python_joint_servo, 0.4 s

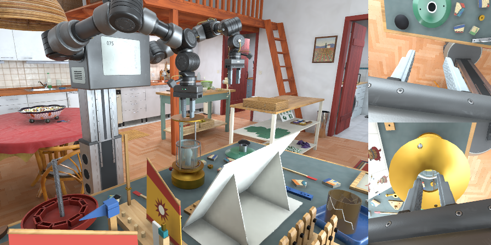R joints 105 -6 -112 85 -67 17 85, 511 45 296, 0 0 -100, -99 -11 0, 26. L joints 134 55 -132 102 -82 21 -63, 476 491 404, 0 0 -100, -22 -98 0, 52. Torso joints 900. Base. Camera 1078 -662 490, -62 75 -24, 77 64 0
right.servo_j([1.835, -0.099, -1.959, 1.476, -1.161, 0.296, 1.477])
right.gripper.move(0.026)
left.servo_j([2.332, 0.964, -2.307, 1.781, -1.425, 0.366, -1.105])
left.gripper.move(0.052)
torso.move(0.900)
base.move(0.000, 0.000, 0.000)

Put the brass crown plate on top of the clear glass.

right.servo_j([1.822, -0.102, -1.965, 1.471, -1.155, 0.285, 1.475])
right.gripper.move(0.030)
left.servo_j([2.332, 0.963, -2.307, 1.781, -1.425, 0.366, -1.104])
